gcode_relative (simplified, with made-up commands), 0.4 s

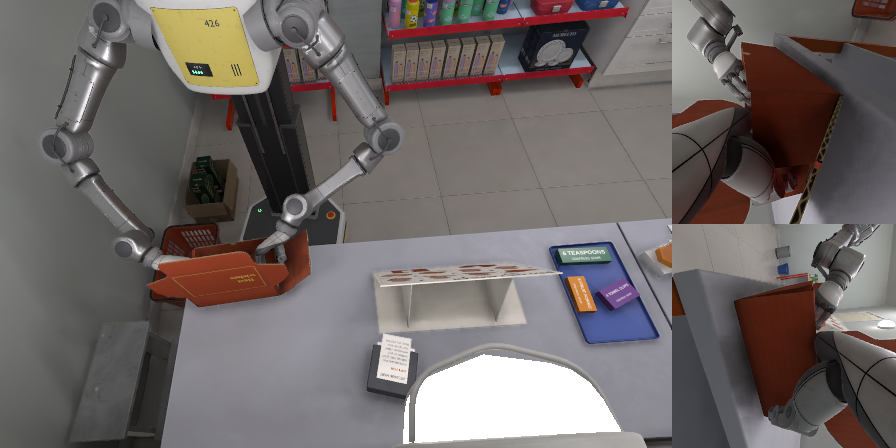R 593 -90 835, 63 37 -68, -41 91 12, 22, tips 15 31 135, 25 68 135, 6 70 135, -11 70 131. L 521 147 839, 74 19 -64, -25 97 0, 2, tips 17 -41 133, 23 -60 135, 7 -59 135, -11 -58 131. Base. Camera 943 476 1886, -51 -13 -85, -13 99 -7

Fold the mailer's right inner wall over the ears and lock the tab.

T1 G91 G1 X-0.1 Y1.6 Z1.8 A1.5 B0.1 C-0.2 S22.5
T1 M100 (index) 0.0 0.9 1.1
T2 G91 G1 X0.3 Y-0.6 Z22.9 A-2.7 B10.0 C0.1 S29.9
T2 M100 (thumb) -2.2 12.5 0.2
T2 M100 (index) 1.2 -12.8 0.0
T2 M100 (middle) 0.0 -13.3 0.0
T2 M100 (ring) 0.0 -13.0 0.0
